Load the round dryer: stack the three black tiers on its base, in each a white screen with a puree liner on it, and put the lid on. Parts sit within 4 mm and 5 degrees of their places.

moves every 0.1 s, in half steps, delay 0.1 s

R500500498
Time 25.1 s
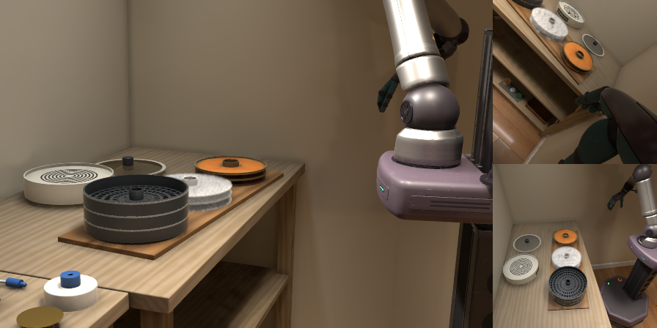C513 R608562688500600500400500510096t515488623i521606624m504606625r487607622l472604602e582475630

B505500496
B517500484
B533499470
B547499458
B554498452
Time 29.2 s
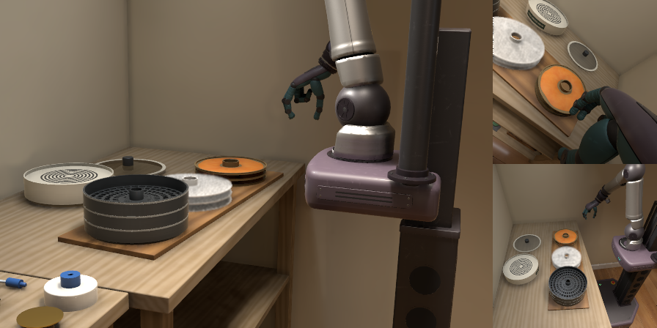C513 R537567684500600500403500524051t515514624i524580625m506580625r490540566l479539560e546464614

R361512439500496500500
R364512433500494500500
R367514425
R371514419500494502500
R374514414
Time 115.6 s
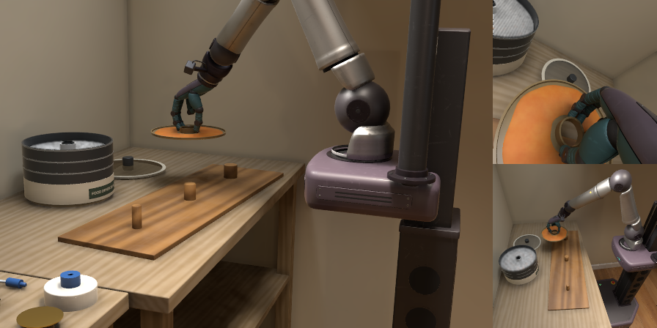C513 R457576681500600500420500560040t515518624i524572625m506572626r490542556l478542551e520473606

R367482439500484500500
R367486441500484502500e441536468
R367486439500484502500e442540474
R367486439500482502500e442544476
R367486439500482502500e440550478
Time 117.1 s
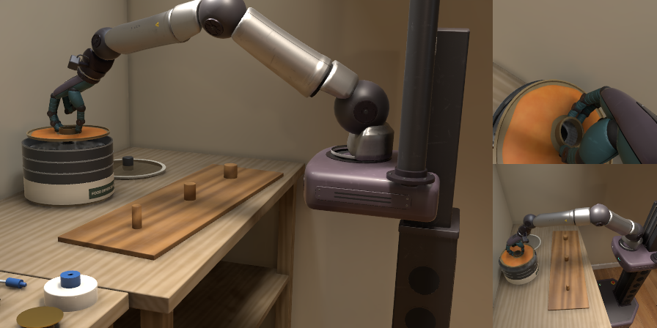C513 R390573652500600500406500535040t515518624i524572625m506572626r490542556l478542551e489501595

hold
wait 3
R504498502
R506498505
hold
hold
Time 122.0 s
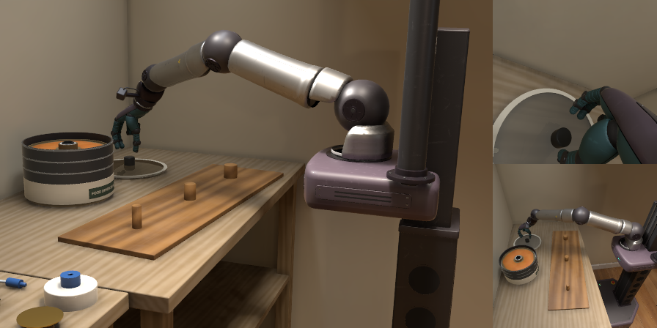C513 R416600719500600500424500565055t515512624i524582625m506582626r490540566l478539559e488524634

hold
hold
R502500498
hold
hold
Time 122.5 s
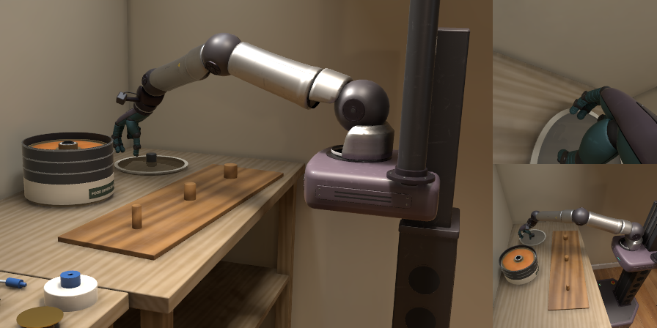C513 R416602719500600500425500566055t515512624i524582625m506582626r490540566l478539559e488525634

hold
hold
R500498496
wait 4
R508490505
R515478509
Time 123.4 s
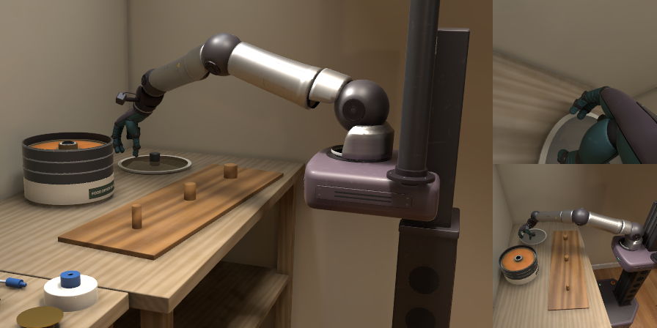C513 R416602718500600500425500566055t515512624i524582625m506582626r490540566l478539559e488525634

R528460521
R537442530
R550424541
R558414546
R562416548
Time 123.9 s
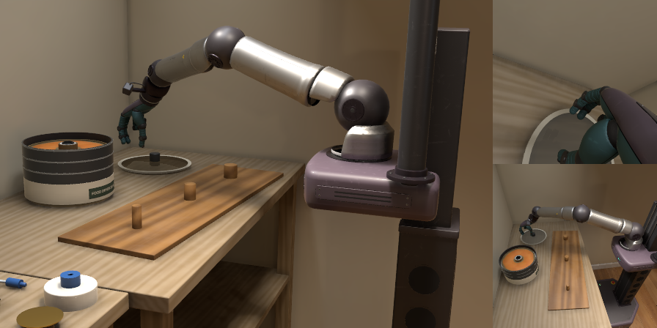C513 R422592724500600500425500566055t515512624i524582625m506582626r490540566l478539559e492518636

R560430548
R552466541
R543502534
R528544523
R517574512e502526520
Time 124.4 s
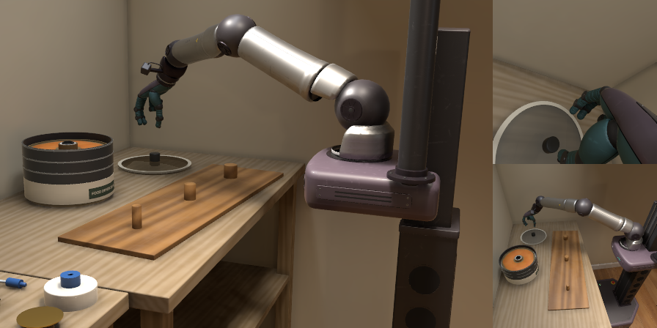C513 R431583732500600500425500566055t515512624i524582625m506582626r490540566l478539559e496515640

R508586505
R506582501
R504566498
R502546498
R502528498
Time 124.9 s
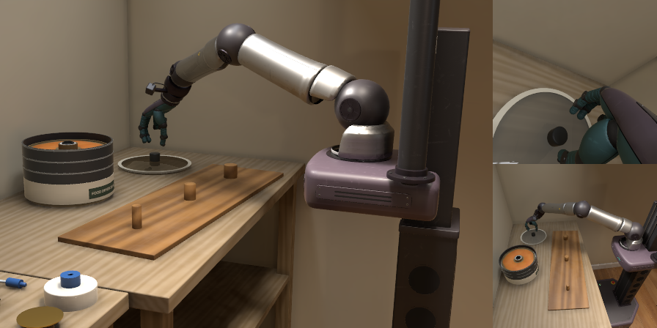C513 R433599734501600500425501566055t515512624i524582625m506582626r490540566l478539559e495521643

hold
hold
hold
hold
R500510498t500505500i500495500m500494500
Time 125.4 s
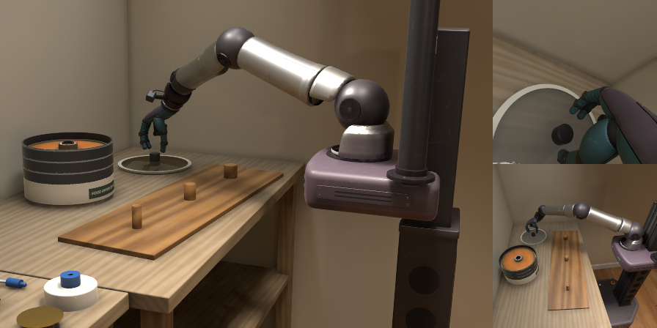C513 R434602734500600500425500566055t515512624i524582625m506582626r490540566l478539559e495522644

R500522498
R500532498t500505500i500495500m500494500
R502532498t500504500i500495500m500494500
R502522498t500504500i500495500m500494500
Rt500504500i500495500m500494500
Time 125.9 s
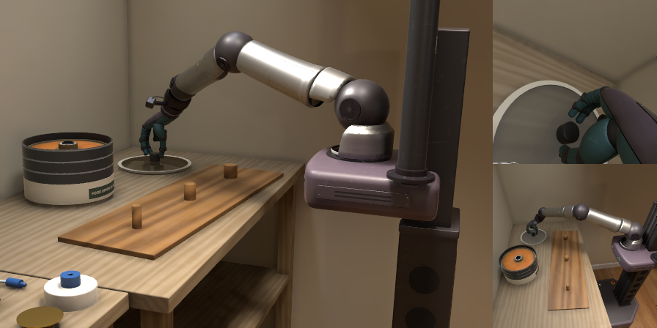C513 R433607734500600500425500566041t515518624i524574625m506573626r490540566l478539559e495524644

Rt500504500i500495500m500494500
Rt500504500i500495500m500494500
Rt500504500i500495500m500494500
Rt500505500i500495500m500497500
Rt500500499i500495500m500500499
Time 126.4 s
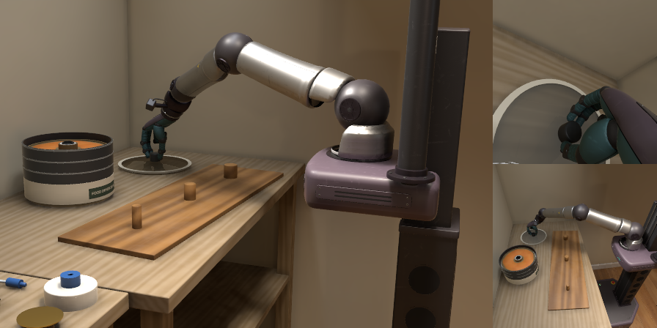C513 R433608734500600500425500566027t515523625i524566626m506565626r490540566l478539559e495525645

Ri500494500
Rt500507499i499498499m500495498
Rt501516497i499496498m500492498r500500498l501500498
Rr500500497
Rt501516496i499494498m500493497r500500497l501500497
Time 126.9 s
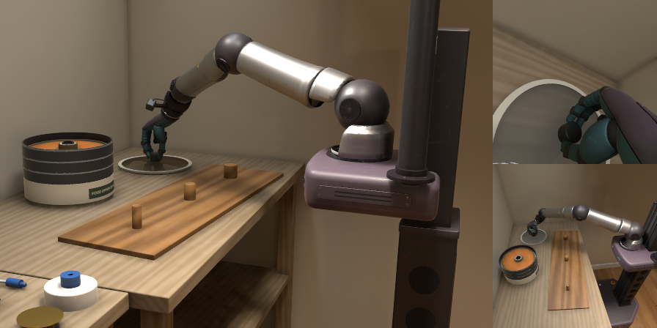C513 R433608734500600500425500566025t515524624i524564625m506564625r490540565l479539558e495525645

Rt501516496i499493498m500491497r500500497
R500494498t501517496r500500497l501500498
R500490498r500500497l500500498
R500482498i498492498m499490496r500500497l500500498
R502474498t501518496l500500498
R502462496r500501497l500501498
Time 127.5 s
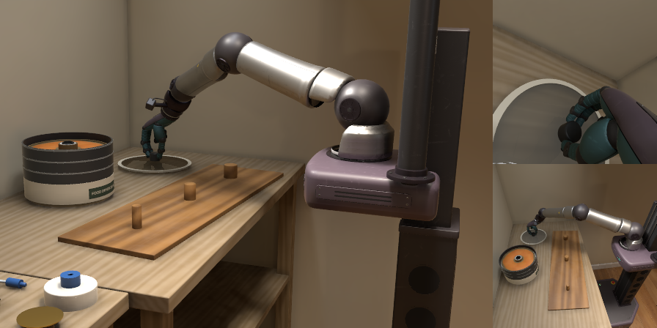C513 R433607734500600500425500566024t515525624i524564625m506564626r490540559l479539554e495524644

R500448496t502518495l500501498
R497426490500498502500t502521494i499491497m500489495
R494406481500496500500t502522494i499490497m500488495r500501499l500501499e508452481
R485388464500494500500e507440469
R477382448500492500500t501521494r500501499l500501499
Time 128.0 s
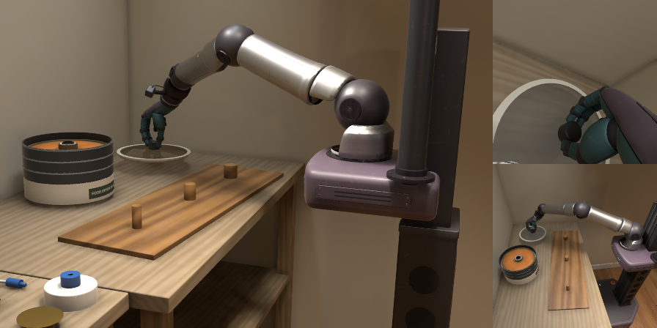C513 R433597733500600500424500565023t516525624i524564625m506564625r490541557l478541552e495519642

R465386428500490500500r499501499
R456398411500488500500
R450414397500488500500
R444430388500486500500
R441444380500486500500e493460427
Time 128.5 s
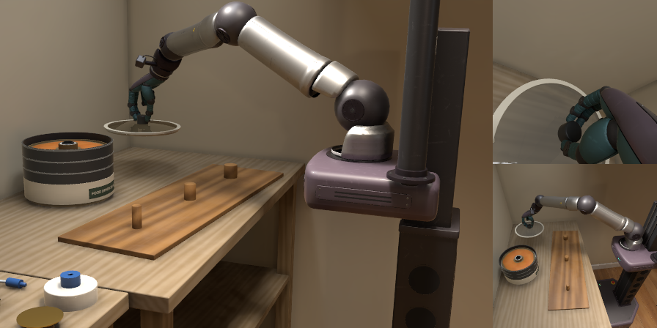C513 R424574717500600500420500559023t516525624i524564625m506563625r490542556l478542551e495504628

R437458378500484500500e495466429
R438468374500484500500e493472431
R436476373500484500500e491482431
R436482371500484500500e488488433
R436486371500484500500e488494435
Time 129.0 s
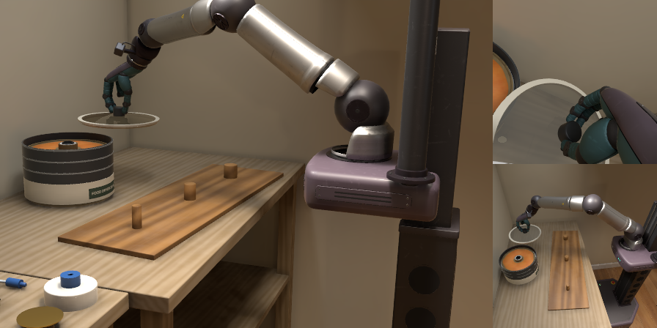C513 R413567695500600500414500551023t516525624i524564625m506563625r490542556l478542551e493499616

R436488371500484500500e488498437
R436490371498484500500e488502441
R438492376500484500500e487506445
R441496380500486500500e487510451
R448502395500488500500t500521494r500501500
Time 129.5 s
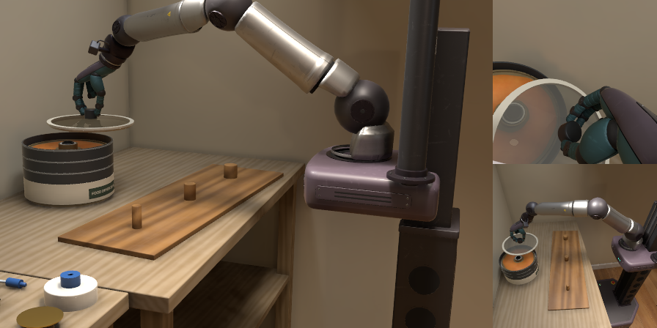C513 R399565669500600500409500542023t516525624i524564625m506563625r490542556l478542551e491498603

R456508411500490500500
R470514439500492500500
R482518462
R492514481
hold
